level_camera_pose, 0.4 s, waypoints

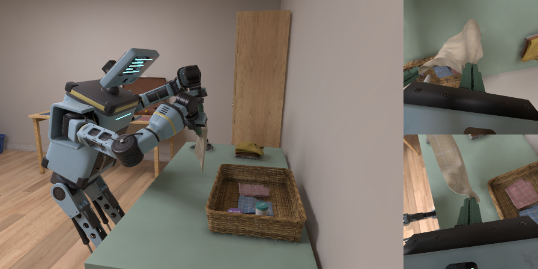R -10 332 1318, 24 76 61, 94 -2 -34, 2. L 1 271 1497, 25 96 -8, 61 -9 79, 2. Base. Camera 622, 0 25 97, 100 -1 0
R497583579524576561594498466002 L500568624525596492561491579002 B500500500

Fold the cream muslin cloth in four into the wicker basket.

R497580576521583552595496469000 L501571624525596490578486561000
